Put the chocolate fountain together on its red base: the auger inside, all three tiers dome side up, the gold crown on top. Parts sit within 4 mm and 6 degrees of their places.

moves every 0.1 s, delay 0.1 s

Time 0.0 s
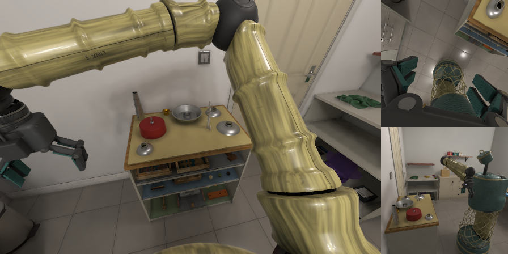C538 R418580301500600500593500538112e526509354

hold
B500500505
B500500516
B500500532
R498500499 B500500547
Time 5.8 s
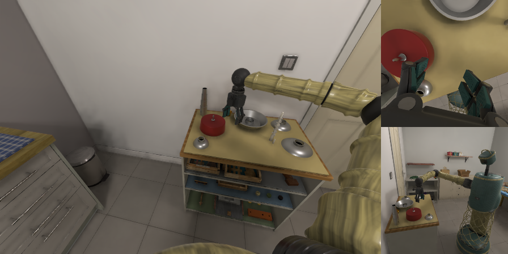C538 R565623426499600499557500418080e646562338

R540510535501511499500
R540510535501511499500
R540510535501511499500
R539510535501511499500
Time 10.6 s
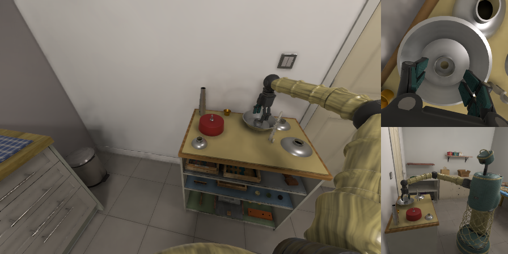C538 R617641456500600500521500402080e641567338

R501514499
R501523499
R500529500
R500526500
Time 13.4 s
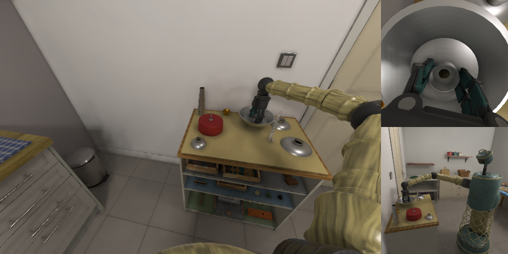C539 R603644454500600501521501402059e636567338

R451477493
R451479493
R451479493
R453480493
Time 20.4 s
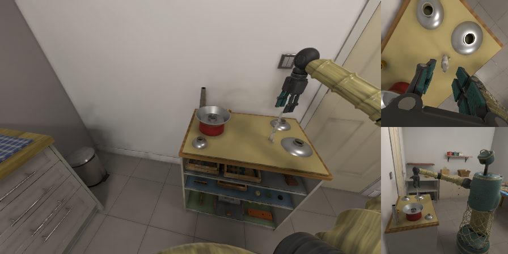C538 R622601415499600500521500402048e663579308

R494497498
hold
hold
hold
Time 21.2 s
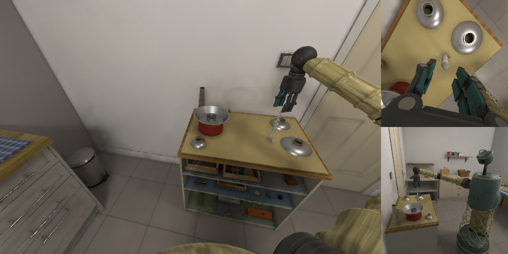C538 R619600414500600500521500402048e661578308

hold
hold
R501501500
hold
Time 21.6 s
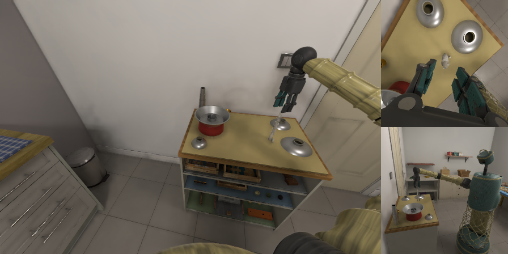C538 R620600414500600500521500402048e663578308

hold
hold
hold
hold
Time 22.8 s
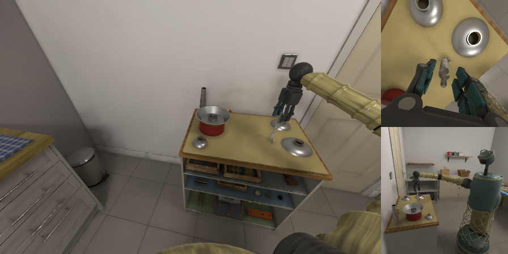C538 R624619416500600500521500402048e666583306

R498520499
R498511499
R497505499
hold
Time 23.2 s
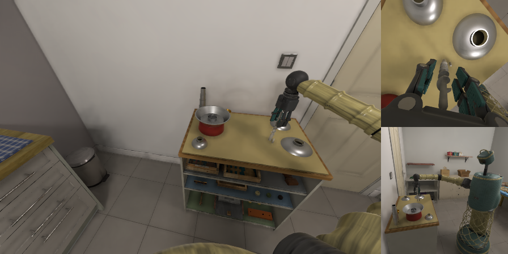C538 R623624415500600500521500402048e665584304

hold
R497499498500500500466
hold
R498499499
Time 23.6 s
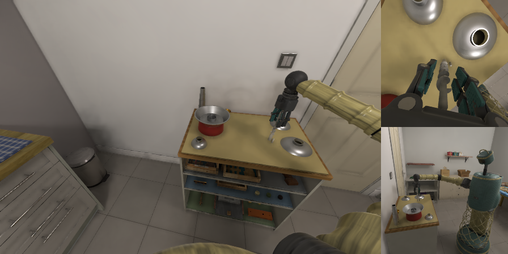C538 R621624414500600500521500402027e664585304

hold
hold
hold
hold
hold
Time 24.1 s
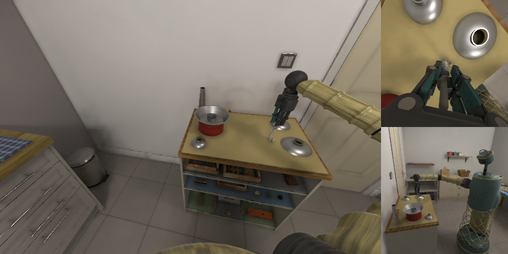C538 R622624415500600500521500402023e665584304

R501502500
R502502501
R502502500
hold
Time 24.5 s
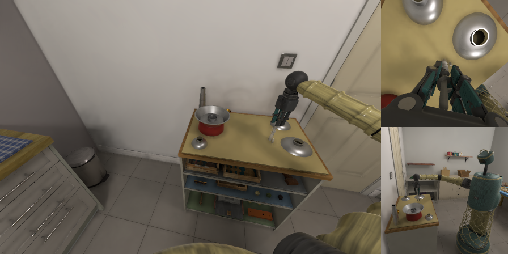C538 R623624415500600500521500402023e665585304

hold
hold
R500495500
R500487500
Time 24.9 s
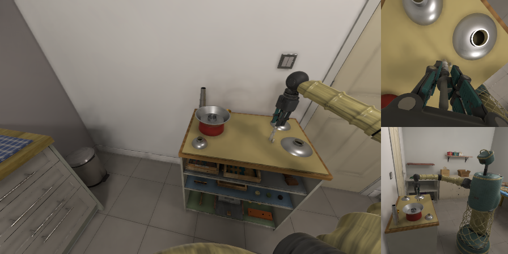C538 R624624415500600500521500402023e666585304

R498474500
R496463501
R486458504
R474460507
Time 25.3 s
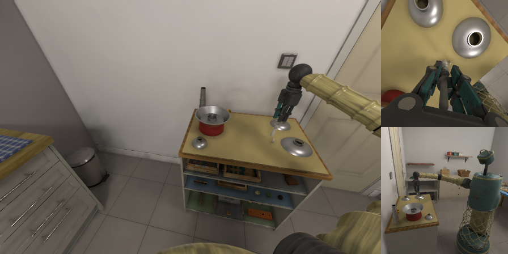C538 R621610416499600500521500402023e663580307

R463465511
R455471514
R451478515
R449483515
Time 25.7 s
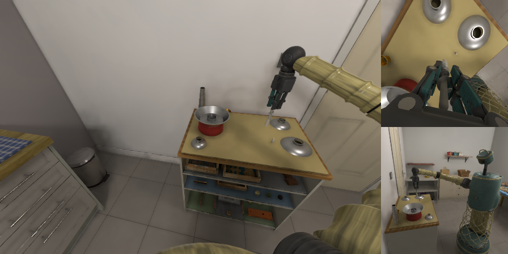C538 R605598421500600500521500402023e654566318

R449486515e481483524
R450489516
R451493516
R452494517
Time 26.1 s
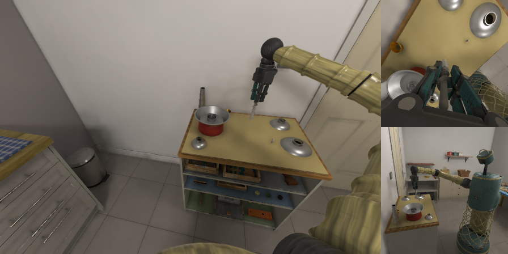C538 R584592428500600500521500402023e645556330

R453495518
R454495518
R456496518
R457497518
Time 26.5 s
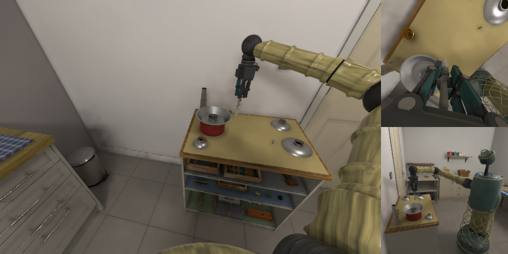C538 R565589436500600500521500402023e636547343

R458498519
R455498518
R457503514
R463510510
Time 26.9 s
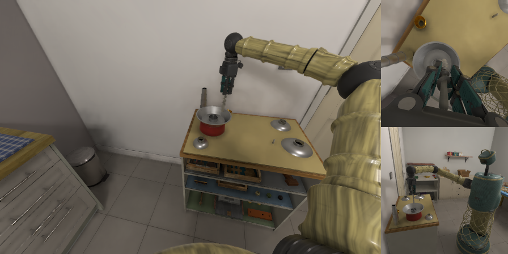C538 R545588444500600499521499402023e619542353

R478513505
R493513502
R501509501
hold
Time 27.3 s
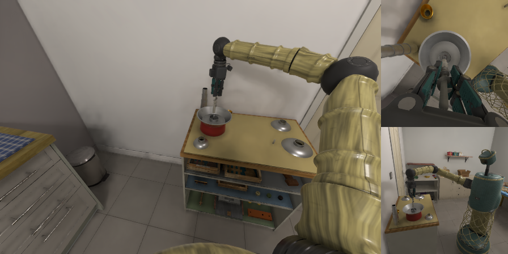C538 R538594447500600500521500402023e616543356

hold
hold
hold
hold
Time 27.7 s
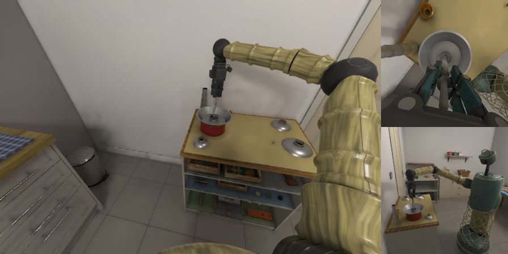C538 R538594447500600500521500402023e617543356

hold
hold
hold
hold
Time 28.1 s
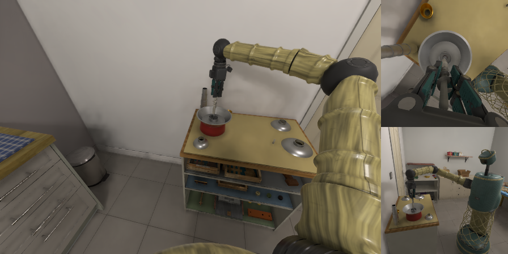C538 R538594447499600500521500402023e617543356

R500499499
hold
R500499499
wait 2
R500503498
R501506497
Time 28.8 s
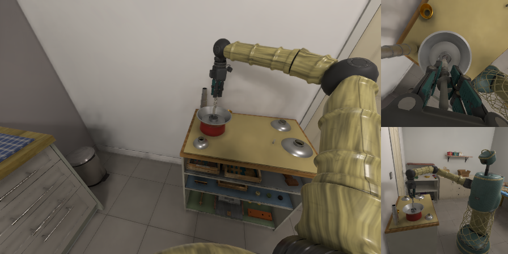C538 R538594447499600500521500402023e617543355

R501507498
R500507499
R499511500
R499515500
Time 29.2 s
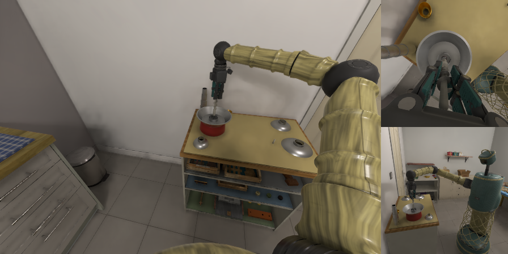C538 R538598446499600500521500402023e618544355

R500515499
R500513499
R499510499
R499506499
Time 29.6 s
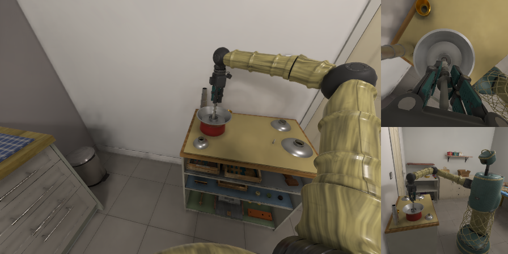C538 R539604446499600500521500402023e618546356

hold
hold
hold
R499499499499500500525
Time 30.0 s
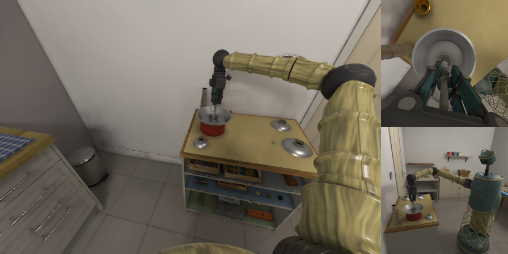C538 R539606446499600500521500402023e619547356

hold
hold
hold
R500499500
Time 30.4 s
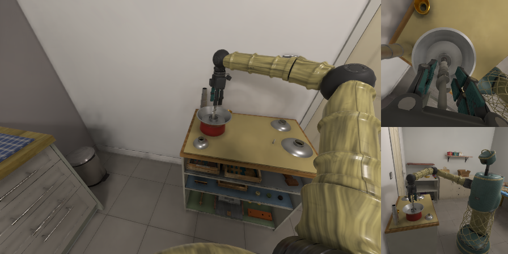C538 R538605446499600499521500402048e619547356

hold
hold
hold
hold
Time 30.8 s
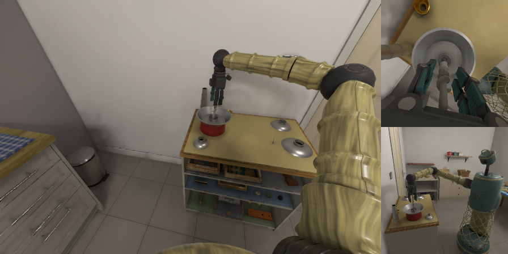C538 R539605446499600499521500402048e618547356

hold
hold
hold
hold
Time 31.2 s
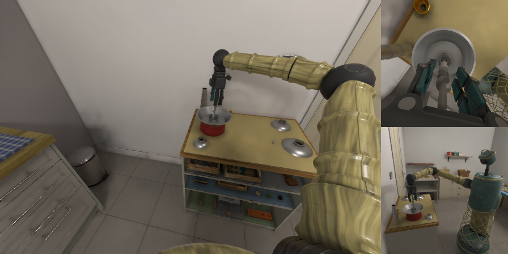C538 R539605446499600499521500402048e618547356

hold
R499493499
R499485499
R499473500
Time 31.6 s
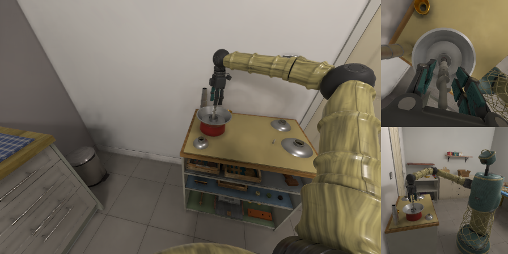C538 R539602446499600499521499402048e618545356

R499462501e496491499
R498454504
R497452509
R493458518
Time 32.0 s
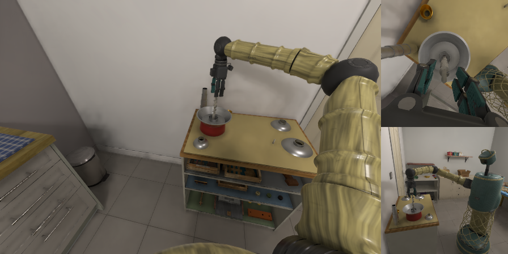C538 R538587447499600499521500402048e614540356

R490470528
R488489537501500499500
R486503544501500499510
R486515546
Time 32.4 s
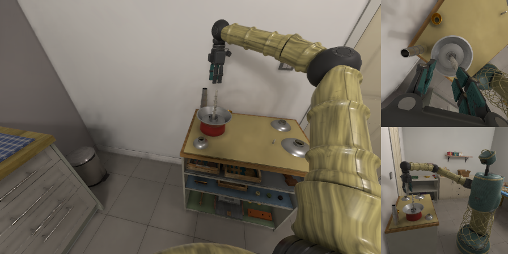C538 R534577461499600499521499402048e597537363

R485522545
R486526544
R486527543
R488529537502500499500
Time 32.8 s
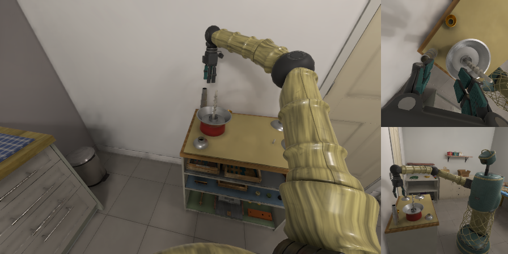C538 R528586480499600498521498402058e573545373

R490529529
R495523517
R498517508
R500508502
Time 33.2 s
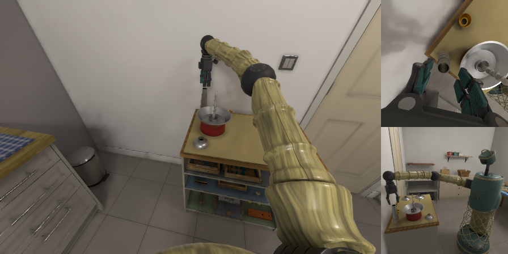C538 R525597491499600499521499402058e560553377

R500502500
hold
hold
hold
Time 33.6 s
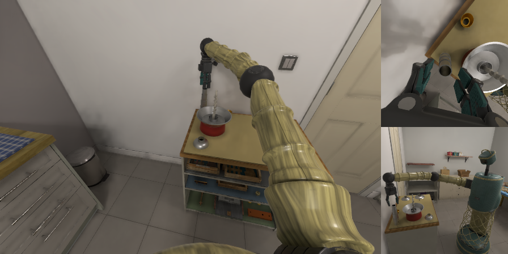C538 R524598491500600500521500402058e560553377

hold
R499505499
R499512499
R500522499
R501528498
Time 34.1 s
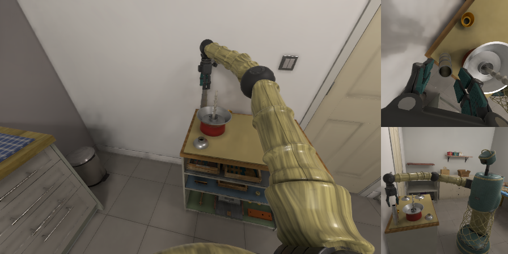C538 R524602491500600500521500402058e562555377

R501525498
R500516498
R499507499
hold
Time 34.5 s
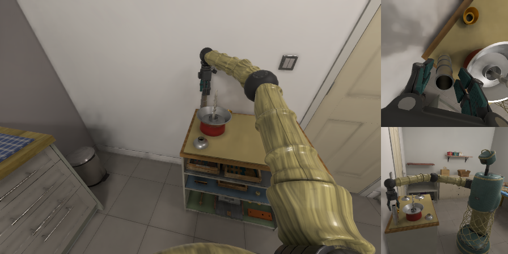C538 R524612491500600500521500402058e566558377

hold
R500499499500500500464
hold
hold
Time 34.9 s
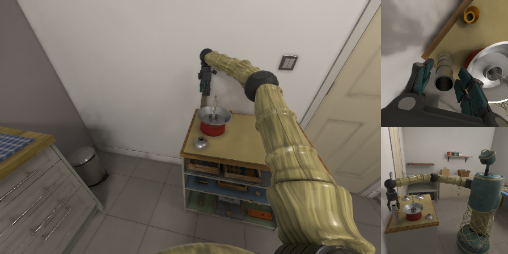C538 R525612491500600500521500402052e566558377

hold
hold
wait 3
R499493500
R499484500
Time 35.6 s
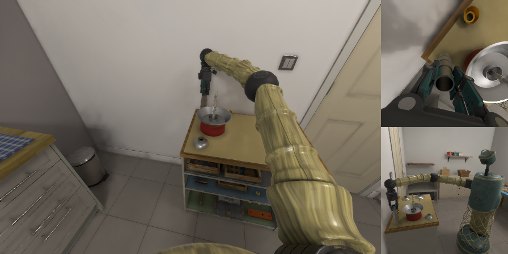C538 R525612491500600500521500402032e565558377

R499470499
R499457498
R499449496
R500447495
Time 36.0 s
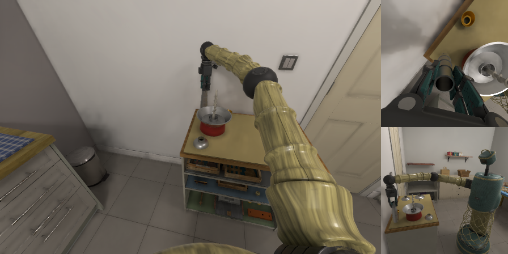C538 R525595490500600500521500402032e561551376

R501445495
R501446493
R502447489
R503447486
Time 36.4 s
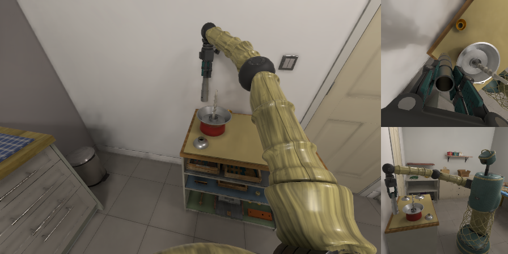C538 R525575488500600499521500402032e556542374

R505449483
R505451479
R507454473
R509458467
